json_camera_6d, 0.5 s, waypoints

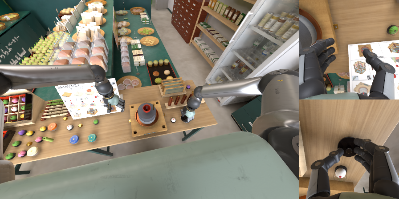R 293 148 828, 2 58 81, 52 69 -51, 23, tips 0 -22 145, 23 20 146, 0 19 147, -23 20 146. L -233 59 699, 0 56 83, -100 1 -1, 67, tips 0 43 145, 23 -41 146, 0 -42 147, -23 -41 146. Base. Camera 803, 0 -55 -83
{"right": {"position": [0.293, 0.148, 0.828], "rotation": [0.855, -0.435, 0.282, 0.518, 0.690, -0.506], "gripper": 0.023, "thumb": [0.000, -0.022, 0.145], "index": [0.023, 0.020, 0.146], "middle": [0.000, 0.019, 0.147], "ring": [-0.023, 0.020, 0.146]}, "left": {"position": [-0.233, 0.059, 0.699], "rotation": [0.012, 0.831, -0.556, -1.000, 0.011, -0.006], "gripper": 0.067, "thumb": [0.000, 0.043, 0.145], "index": [0.023, -0.041, 0.146], "middle": [0.000, -0.042, 0.147], "ring": [-0.023, -0.041, 0.146]}, "base": [0.000, 0.000, 0.000]}

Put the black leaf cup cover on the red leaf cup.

{"right": {"position": [0.293, 0.150, 0.830], "rotation": [0.855, -0.435, 0.281, 0.518, 0.691, -0.504], "gripper": 0.011, "thumb": [0.000, -0.015, 0.145], "index": [0.023, 0.011, 0.147], "middle": [0.000, 0.014, 0.146], "ring": [-0.023, 0.011, 0.147]}, "left": {"position": [-0.234, 0.059, 0.698], "rotation": [0.012, 0.831, -0.556, -1.000, 0.011, -0.005], "gripper": 0.067, "thumb": [0.000, 0.043, 0.145], "index": [0.023, -0.041, 0.147], "middle": [0.000, -0.042, 0.147], "ring": [-0.023, -0.041, 0.147]}, "base": [0.000, 0.000, 0.000]}
